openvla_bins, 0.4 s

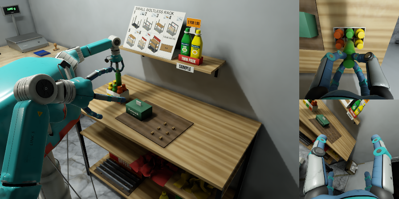R -137 -18 689, 54 1 84, 81 26 -52, 126, tips 0 -73 123, 72 0 123, 0 72 123, -72 0 123. L -226 -204 1630, 4 85 52, -99 8 -7, 19, tips 0 16 122, 17 0 122, 0 -17 122, -16 0 122. Base. Camera 905, -1 -85 -52

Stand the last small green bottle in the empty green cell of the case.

128 128 128 128 128 128 255 128 128 128 128 128 128 128 128 128 128 128 128 129 147 140 128 128 128 10 128 129 129 128 129 128 128 127 129 127 129 129 128 128 128
